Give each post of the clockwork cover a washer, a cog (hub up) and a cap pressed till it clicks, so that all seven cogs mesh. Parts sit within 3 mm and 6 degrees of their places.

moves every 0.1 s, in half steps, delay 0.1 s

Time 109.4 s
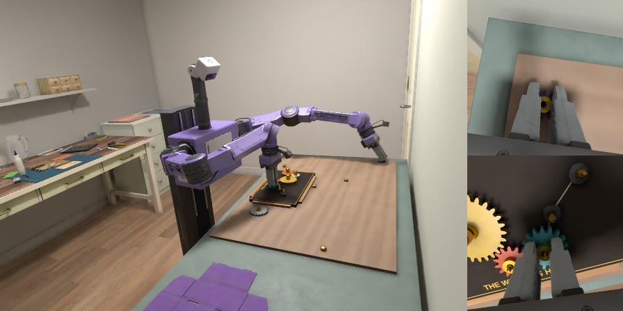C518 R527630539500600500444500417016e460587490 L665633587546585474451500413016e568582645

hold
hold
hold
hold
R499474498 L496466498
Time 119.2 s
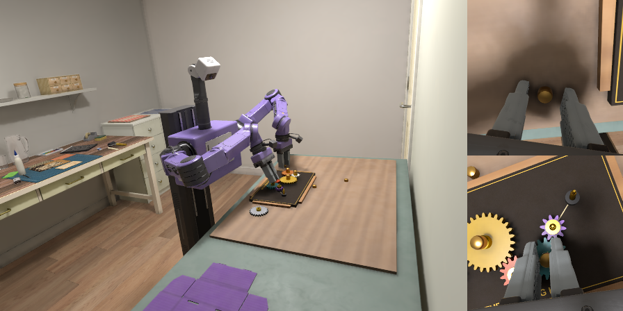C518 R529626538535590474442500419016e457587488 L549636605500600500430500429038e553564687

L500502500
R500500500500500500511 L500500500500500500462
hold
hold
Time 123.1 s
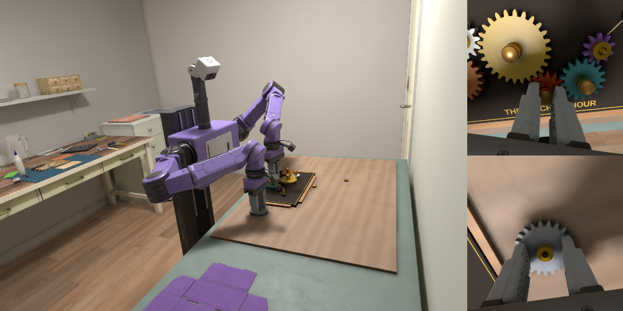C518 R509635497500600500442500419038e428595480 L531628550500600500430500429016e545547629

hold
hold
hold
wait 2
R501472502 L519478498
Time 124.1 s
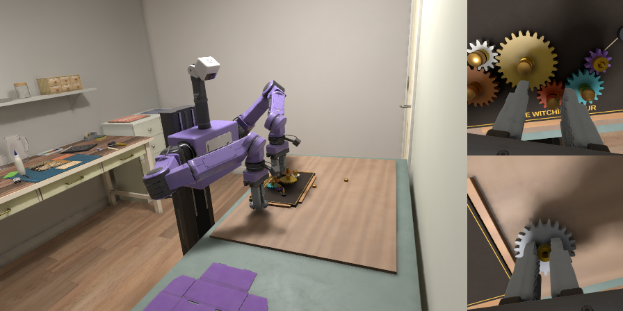C518 R510627498500600500442500419016e430592481 L539622549502600498430500429038e546547631

R570448557500496500500 L645490488491500489500
R580472566500496500500 L645496488491500489500
R583488569500494500500 L645498488490500490500
R583502574e592494531 L645500488490500490500
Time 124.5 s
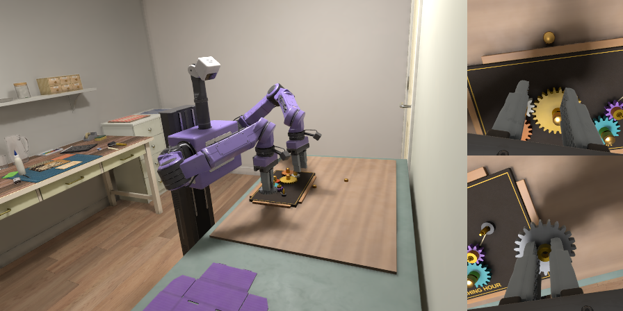C518 R521619507500600500443500418016e442586483 L561620547507600493430500429038e551551634

R581512571499494498500e589504533 L645500488488500489500
R567524557 L646502486490498488500
R547532539 L644508486490498488500
R525526521 L639522487491500489500
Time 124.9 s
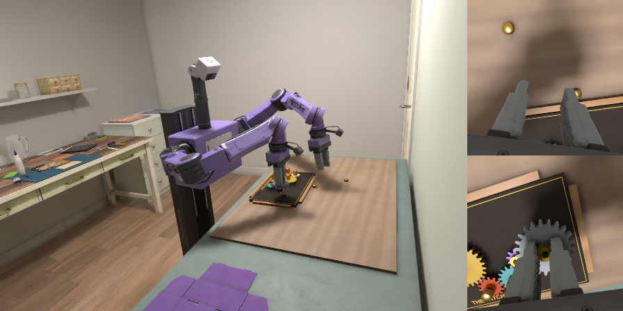C518 R534621518499600499446499416016e457586488 L585620545512599488430499429038e555558633

R510516510 L629540488491500489500
L598554490
L563558495495500494500
L530544496
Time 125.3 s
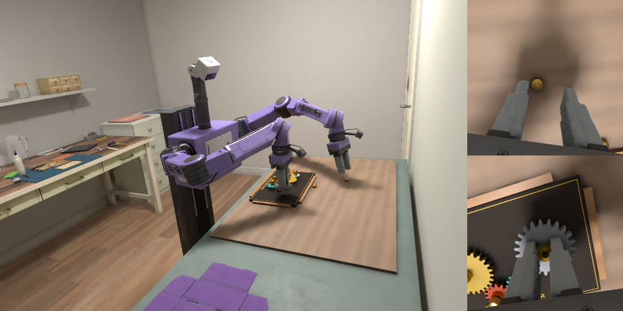C518 R536624520500600500446500416016e460587489 L604626544516597484430500429038e558566628

hold
hold
hold
hold
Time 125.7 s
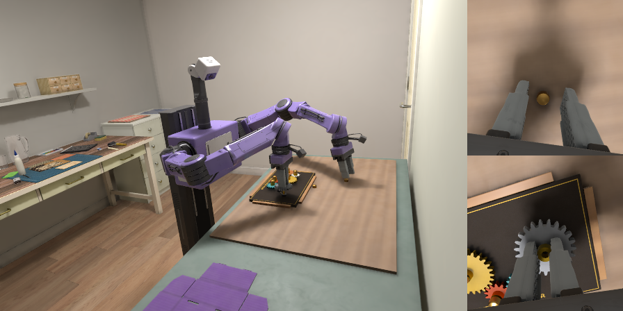C518 R536624520500600500446500416016e460587489 L607631543517597483430500429038e559570627

hold
R500502500 L500502500
R500504500500498500500 L498506501
R500508500 L498512501
R500510500 L500514500
R500512500 L500514500e505512503
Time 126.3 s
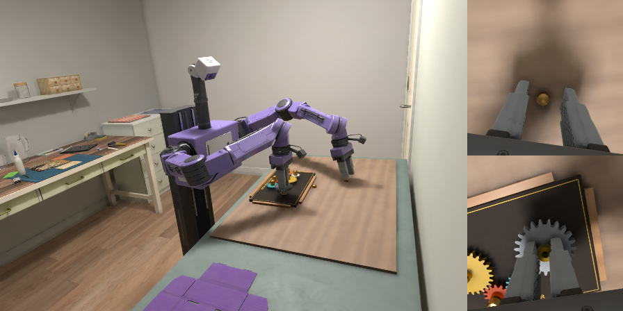C518 R536624520500600500446500416016e460588489 L607632543518597483430500429038e560570627

R500512500 L500514500
R500514500 L500514500
R500512500 L500512500
R499514498 L500512500
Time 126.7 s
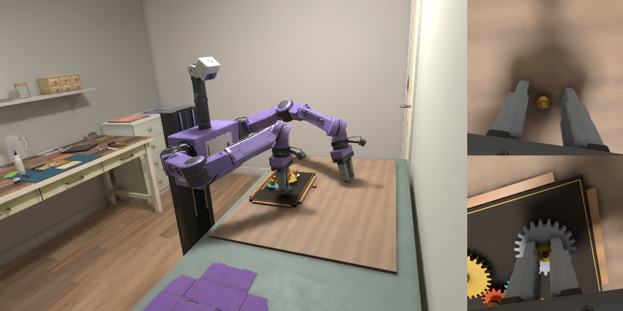C518 R536626520500600500447500415016e460589489 L607634543517597483430500429038e560571628

R499514498 L500512500
R500512500 L500510500500500500462
R500512500
R500510500
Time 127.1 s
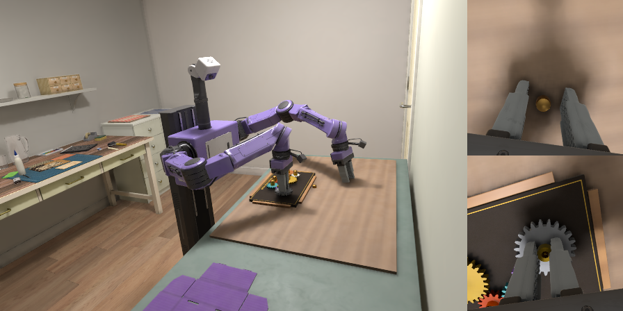C518 R536629520500600500447500415016e460590489 L607636543517597483430500429038e561572627

R500510500
R500508500500500500511
hold
hold
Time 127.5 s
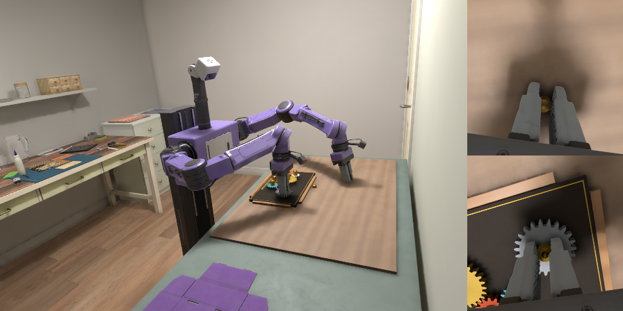C518 R536630520500600500447500415020e459591489 L607636543517597483430500429016e561572627

hold
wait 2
R500478500 L494466499
R497458497e498482501 L486434496
R485444481 L457410486
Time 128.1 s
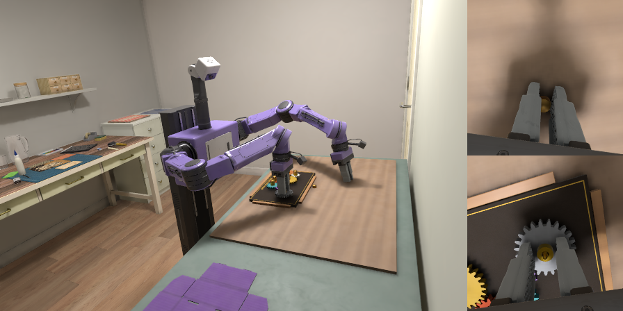C518 R536630520500600500447500415027e459591489 L607635543517597483430500429016e561572628

R471446464 L426412475
R457460444500502500500 L394434462
R451472434 L378458455
R449484428 L368480453
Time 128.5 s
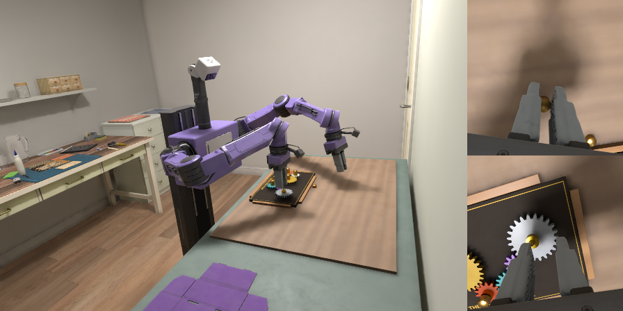C518 R532622515500600499446500416027e456587487 L597622540518597483430500429016e557564627

R448488426500502500500e438506478 L366492452e465466477
R446492428e438510481 L363498452e463472471
R446494428501502502500e439510482 L363500452e461476465
R446494425501502502500e442510486 L363500452
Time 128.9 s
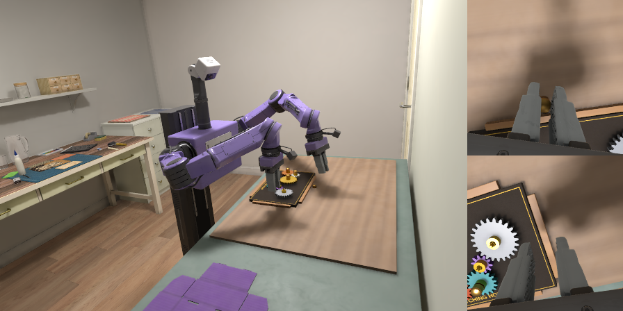C518 R524619503500600500446500416027e445587484 L576619532518597483430500429016e551558624

R446494425 L363502452
R446494425500502500500 L363506452
R447496429 L368514453
R455496439498502501500 L392524462
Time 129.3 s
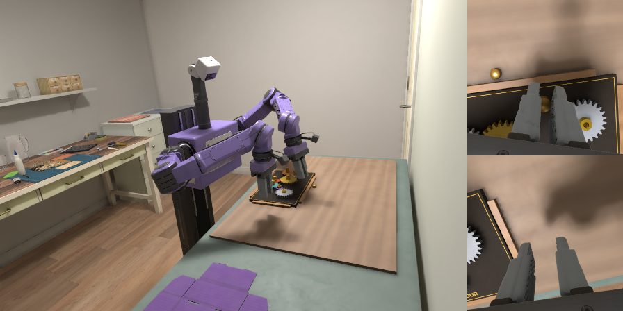C518 R515618491500600501445501417027e436589481 L553620524518597483430500429016e543554616

R464496452 L420532472
R479498471 L455526485
hold
hold
